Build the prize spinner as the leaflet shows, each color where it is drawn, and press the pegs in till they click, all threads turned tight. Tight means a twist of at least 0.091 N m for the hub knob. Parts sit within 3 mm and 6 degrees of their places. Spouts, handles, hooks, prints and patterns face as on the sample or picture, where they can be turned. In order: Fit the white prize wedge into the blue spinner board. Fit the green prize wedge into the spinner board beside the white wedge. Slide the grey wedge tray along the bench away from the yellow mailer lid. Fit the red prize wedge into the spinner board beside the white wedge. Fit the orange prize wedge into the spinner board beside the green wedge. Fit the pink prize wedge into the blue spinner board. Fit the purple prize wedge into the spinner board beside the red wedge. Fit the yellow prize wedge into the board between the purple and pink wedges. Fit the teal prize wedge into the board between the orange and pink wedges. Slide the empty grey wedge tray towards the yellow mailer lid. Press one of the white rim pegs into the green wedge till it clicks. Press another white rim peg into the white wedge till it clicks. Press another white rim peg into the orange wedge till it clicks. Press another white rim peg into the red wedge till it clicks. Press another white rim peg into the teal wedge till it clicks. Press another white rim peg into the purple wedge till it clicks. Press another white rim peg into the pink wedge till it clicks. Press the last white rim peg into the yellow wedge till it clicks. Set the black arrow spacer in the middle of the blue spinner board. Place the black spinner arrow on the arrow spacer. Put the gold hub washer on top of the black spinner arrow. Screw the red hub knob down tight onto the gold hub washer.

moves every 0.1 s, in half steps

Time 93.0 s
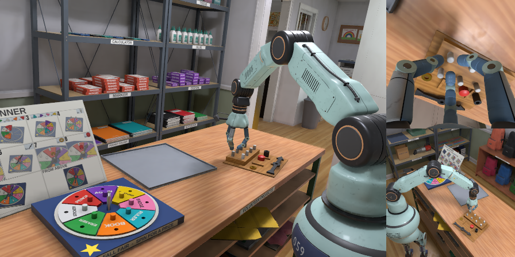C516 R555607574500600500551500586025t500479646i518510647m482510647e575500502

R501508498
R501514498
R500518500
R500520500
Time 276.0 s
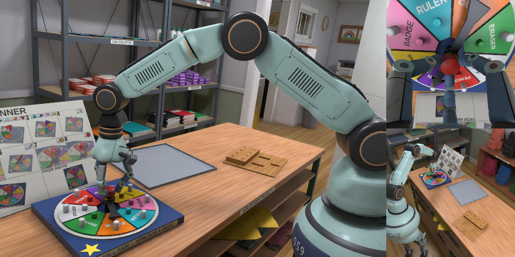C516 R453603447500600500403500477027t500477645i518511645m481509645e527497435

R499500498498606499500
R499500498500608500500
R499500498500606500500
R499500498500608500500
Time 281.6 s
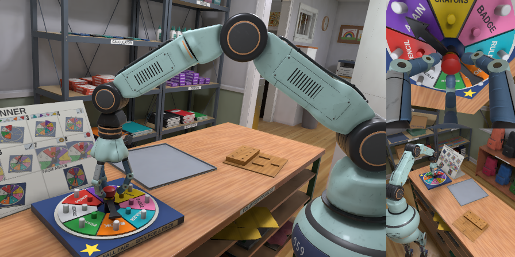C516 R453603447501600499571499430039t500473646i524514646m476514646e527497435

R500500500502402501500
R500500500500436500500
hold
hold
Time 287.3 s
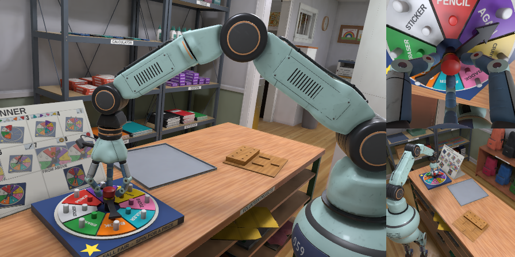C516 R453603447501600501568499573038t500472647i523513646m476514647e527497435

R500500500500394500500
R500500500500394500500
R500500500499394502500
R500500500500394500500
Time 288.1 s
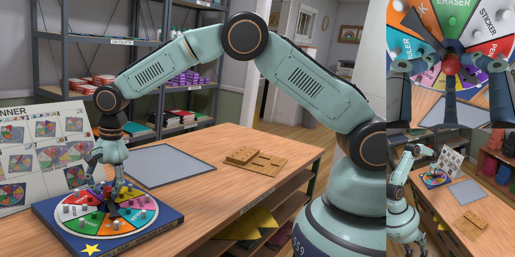C516 R453603447499600501426499567038t500472647i523513646m476514647e527497435

R500500500500394500500
R500500500500394500500
R500500500500394500500
R499500502500394500500
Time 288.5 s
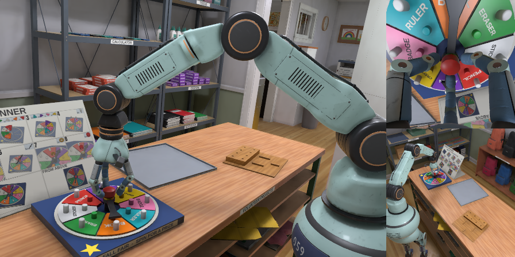C516 R453603447499600500400499494038t500472647i523513646m476514647e527496435

R499500502500394500500
R500500500500394500500
R500500500500394500500
R500500500500394500500
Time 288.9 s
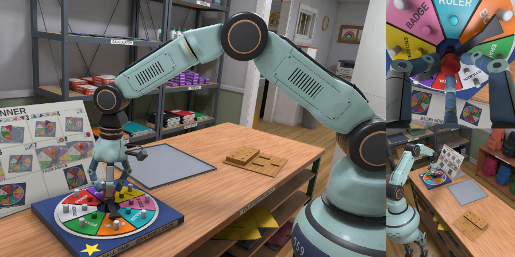C516 R453603447500600499435499424038t500472647i523513646m476514647e527497435

R498500499500394500500
R500500500500394500500
R501500498500394500500
R501500498500394500500
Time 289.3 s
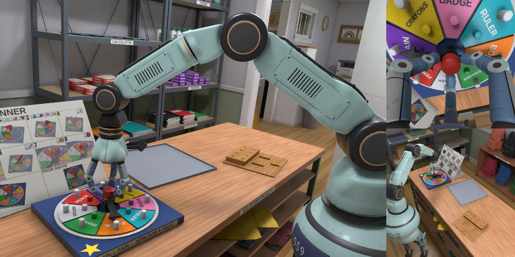C516 R453603447500600499509499400038t500472647i523513646m476514647e527497436

R500500500500394500500
R500502500500396500500
R500502500499396502500
R500500500499394502500
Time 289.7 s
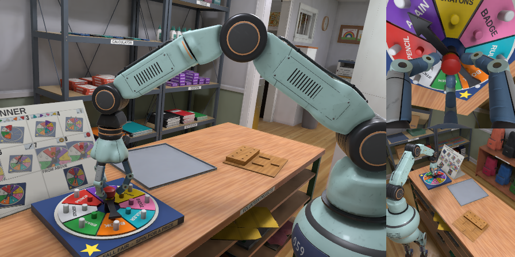C516 R453603447500600499577499436038t500472647i523513646m476514647e527497435

R500498500502402501500
R500500500502438501500
hold
hold
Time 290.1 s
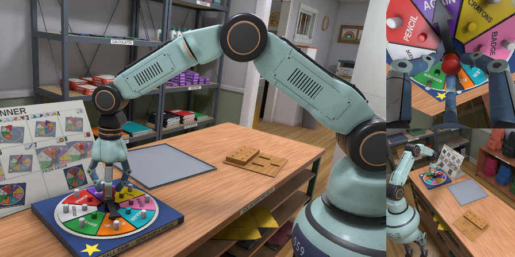C516 R453603447500600500595500469038t500472647i523513646m476514647e527497435

R500500500500500500500t500506500i497498501m504497500
hold
R500500500i496498501m504497500
Rt500503499i497498499m503498499
Rt500506497i492496496m507496497
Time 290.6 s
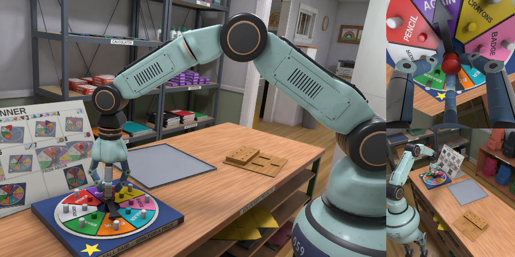C516 R453603447500600500595500469030t500478647i521512647m480511647e527497435

Rt500510496i489494494m511494495
R500500500500508500500t500508496i490494495
R500498500500544500500t500509496i489494495m511494495
R500498500500584500500
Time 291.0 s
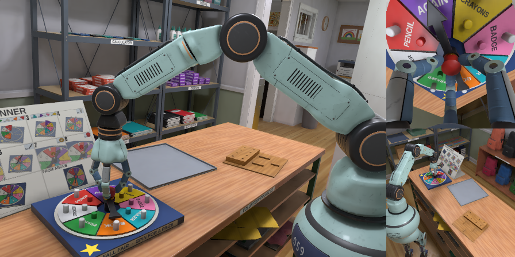C516 R453603447500600500586500449027t500479646i520511646m481511646e527497435

R502498501500604500500m511493495
R502498501500606500500
R500498500498608499500
R500498500498608499500
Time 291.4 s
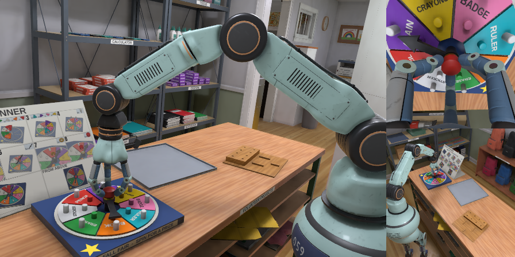C516 R453604447500600499523499403027t500479646i519511646m482510646e527497435

R501498498500608500500
R501498498500606500500
R501498498500606500500
R500498500500604500500
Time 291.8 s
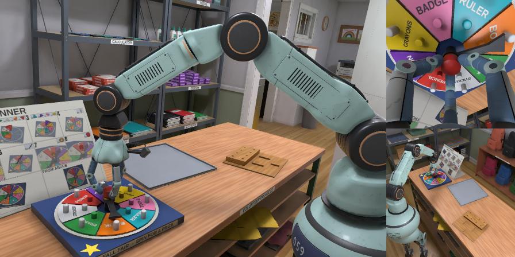C516 R453604447499600500447500415027t500479646i519511646m481510646e527497435

R500498500500608500500
R498498499500606500500
R499498498500606500500
R498498499498606499500
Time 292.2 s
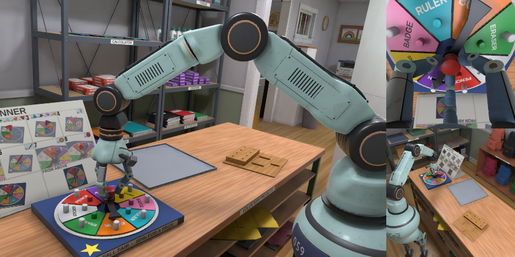C516 R453604447500600500402500479027t500479646i519511646m481510646e527497435

R498498499498608499500
R500498500500606500500
R500498500500604500500
R498498499500606500500
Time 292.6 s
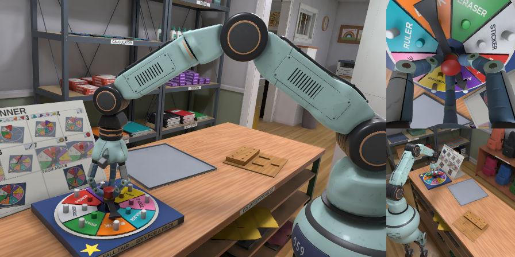C516 R453604447500600500416500555027t500479646i519511646m481510646e527497435

R498498499500606500500
R498498499500608500500
R498498499500606500500
R500498500500608500500
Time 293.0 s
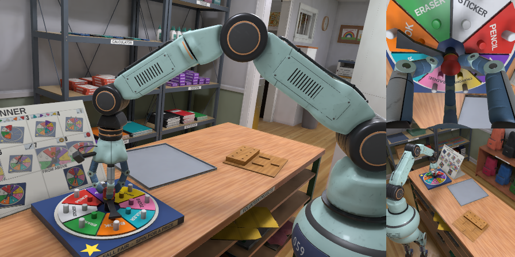C516 R453604447500600500481500598027t500479646i519511646m481510646e527497435

R500498500500608500500
R500498500500606500500i491493495m512494494
R500498500500606500500
R500498500500606500500
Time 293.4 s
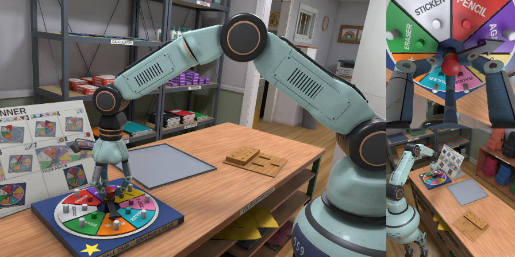C516 R453604447500600500556500583027t500479646i519510646m482510646e527497435

R498498499500606500500
R498498501501608498500
R499498502501606498500
R500498500500600500500
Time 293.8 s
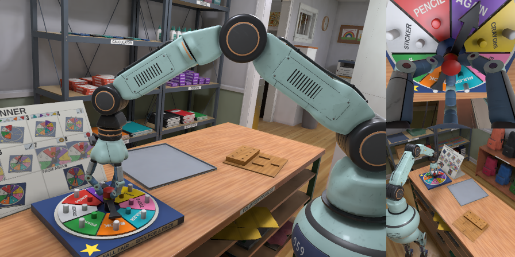C516 R453604447501600500598499518027t500479646i520510646m482511646e526498435

R500498500502562501500
hold
R500498500500504500500
Ri489494495m510492494
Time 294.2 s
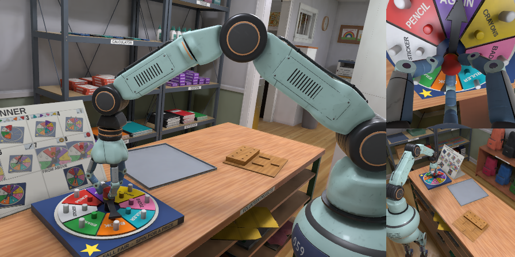C516 R453604447500600500600500499027t500479646i520510646m482511646e526497435

hold
hold
hold
R499496502
R499494502
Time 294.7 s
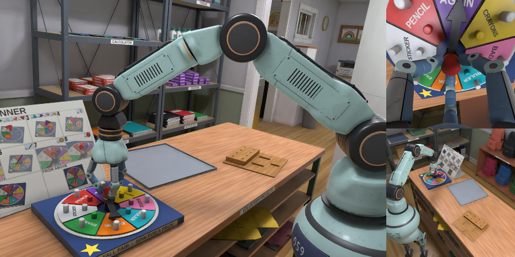C516 R453604447500600500600500499027t500479646i519511646m481510646e526497435

hold
hold
Rt500507498i492495497m509494496
Rt500502499i497498499m503498499
Rt500499500i501500500m499500500
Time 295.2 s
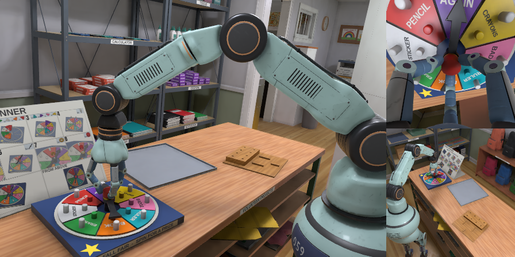C516 R453603447500600500600500499028t500478646i520511646m480511646e527497435

Rt500497500i503501500m497501500
Rt500496500i503502500m497501500
hold
Ri501501500
Rt500499500m499501500
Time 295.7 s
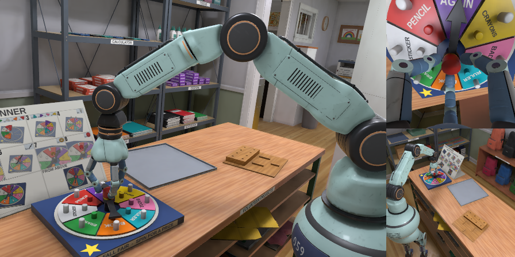C516 R453603447500600500600500499036t500474646i523513647m477512647e527497435

R501500498500492500500t500499500i501500500
R501500498500456500500t500499500m499501500
R500500500500418500500t500499500i501501500
R500500500500400500500
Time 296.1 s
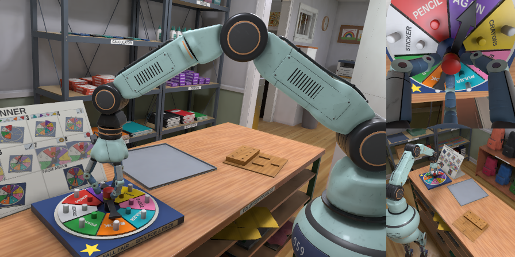C516 R453603447500600500595500531038t500473646i523513647m476513647e527497435

R500500500500396500500m500501500
R500500500500396500500
R500500500500394500500
R500500500500396500500
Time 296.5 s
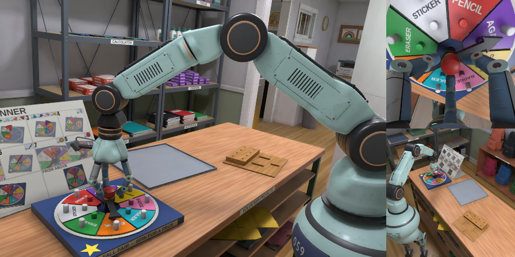C516 R453603447500600500546499589038t500473646i524514647m476514647e527497435

R500500500500396500500
R500500500500396500500
R500500500500394500500
R500498500500396500500
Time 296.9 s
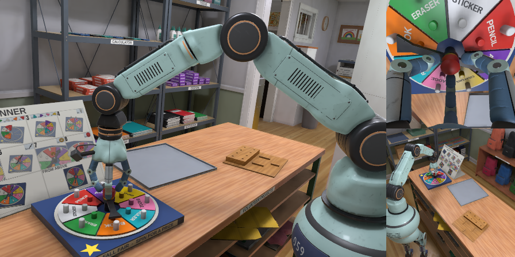C516 R453603447500600501470499595038t500473646i524514647m476514647e527497435

R500498500500398500500
R500500500500396500500
R500500500500394500500
R500500500500396500500
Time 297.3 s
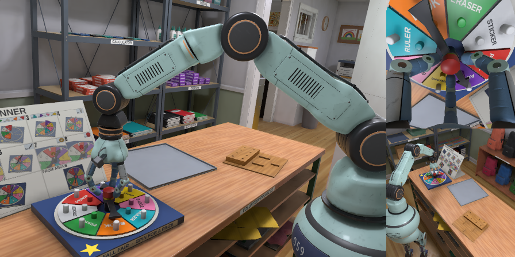C516 R453603447500600501412499547038t500473646i524514647m476514647e527497435

R500500500500396500500
R500500500500396500500
R499498502500396500500
R499498502500396500500
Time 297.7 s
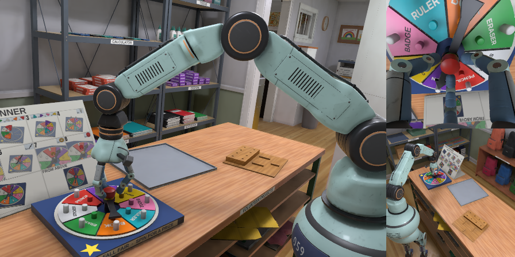C516 R453603447499600500404499471038t500473646i524514647m476514647e527496435

R500500500500396500500
R500500500500394500500
R500500500500396500500
R500500500500394500500
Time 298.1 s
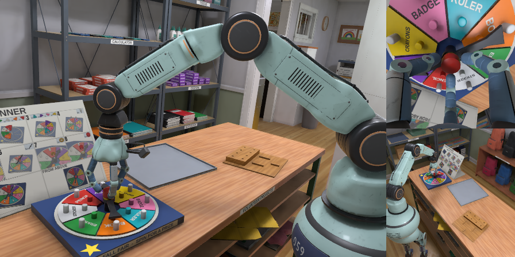C516 R453603447500600500452499412038t500473646i524514647m476514647e527497435

R500500500500402500500
R500500500500440500500
hold
R501500498500496500500
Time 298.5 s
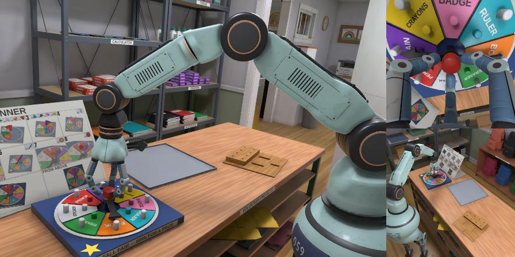C516 R453603447500600499497499400038t500473646i524514647m476514647e527497436

Rt500504500i496497500m504497500
R500500500
Rt500504500i496497500m504497500
Ri497499499m503498499
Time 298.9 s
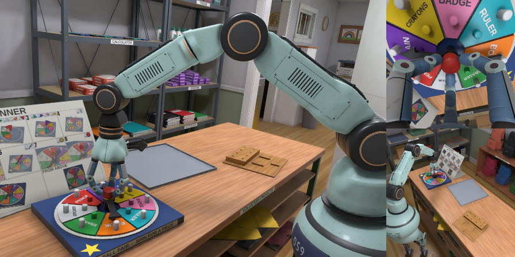C516 R453603447500600499498499400031t500476646i521512647m480511647e527497435

Rt500506497i492495496m508495496
Rt500510496i487493494m513493494
R500500500500508500500
R500498500500544500500m511494495
R500498500500582500500t500508497
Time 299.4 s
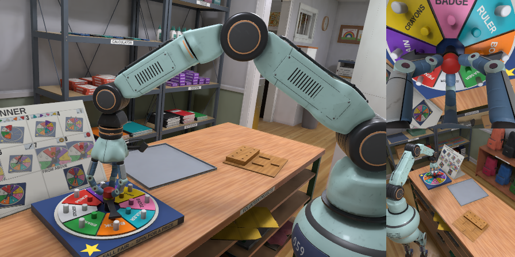C516 R453603447500600499484499401027t500478646i519511646m482511646e527497435

R500500500500600500500t500509496i488493494m511493494
R500500500500602500500t500510495i486492493m513492493
R500498500500604500500t500512495i484491492m515491492
R500498500500604500500m516491492
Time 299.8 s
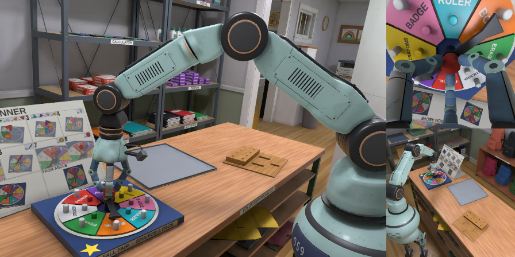C516 R453603447499600500420499439027t500478645i519511646m482510646e527497435

R500498500500604500500
R500498500500604500500i484491492
R500500500500604500500
R500500500500604500500
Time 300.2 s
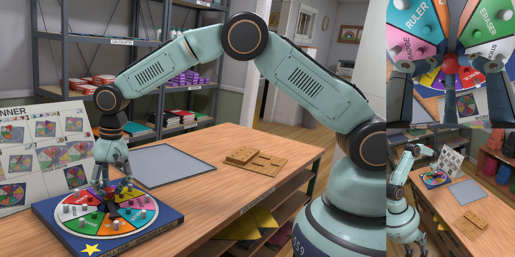C516 R453603447500600501401499513027t500478646i519511646m482510646e527497435

R500498500500604500500
R498498499500604500500
R498500499500606500500
R500500500500604500500
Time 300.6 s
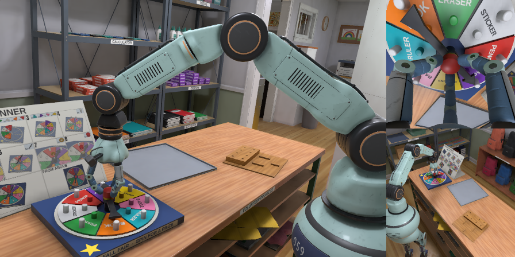C516 R453603447500600501438499578027t500478646i519510646m481510646e527497435

R500500500499604502500
R500500500500604500500
R498498499500602500500
R498500499500606500500
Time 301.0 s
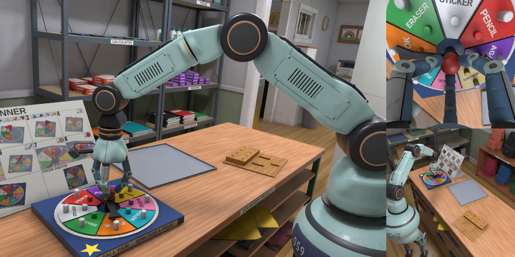C516 R453603447500600501511499599027t500478646i518511646m481510646e527497435

R500500500500604500500
R500500500500598500500
R498500499500560500500
R498498499500522500500
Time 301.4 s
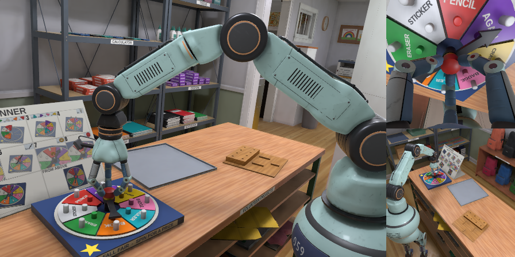C516 R453603447501600500568500573027t500479646i518511646m481510646e527497435

hold
hold
R500500500500528500500
R500500500500552500500
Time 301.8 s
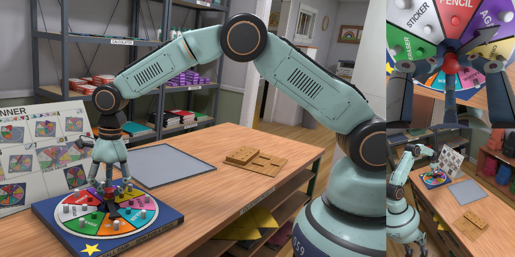C516 R453603447501600500575500566027t500479646i519511646m481510646e527497435

R500500500500540500500
Rt500510496i487492494m514493493
Rt500508497i490493495m511494495
hold
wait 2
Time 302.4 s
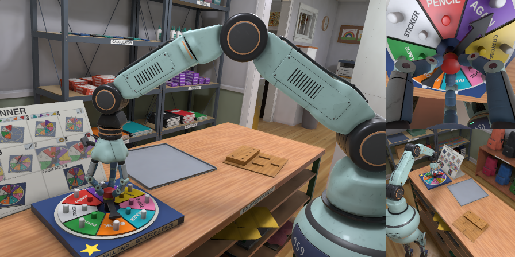C516 R453603447501600500586500552027t500478646i519511646m481511646e527497435

hold
R498502501
hold
Rt500509496i488493494m512493494
Rt500510495i487492493m514492493
Rt500512495i485491492m516491492
R498502499502516501500t500512495i484491492
R498500499502544501500
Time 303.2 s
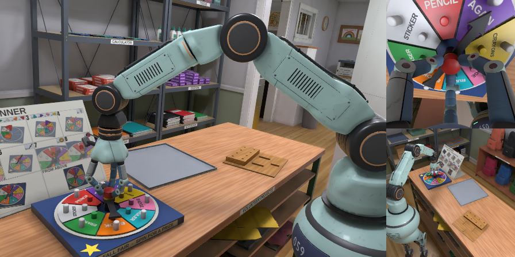C516 R453603447500600501590499544027t500479645i519511646m482511646e526497435

R500500500500548500500
R499502502500526500500
hold
hold
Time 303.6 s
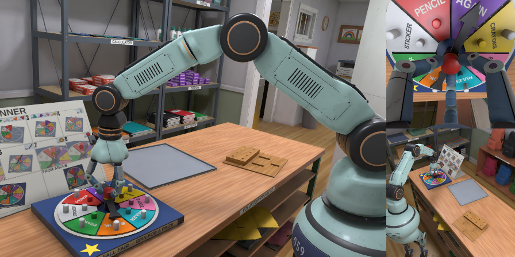C516 R453603447500600500596499528027t500479645i519510646m482511646e527497435

R499502502500530500500
R499500502500554500500
R499500502500540500500i483492492m515489492
R499502502500514500500
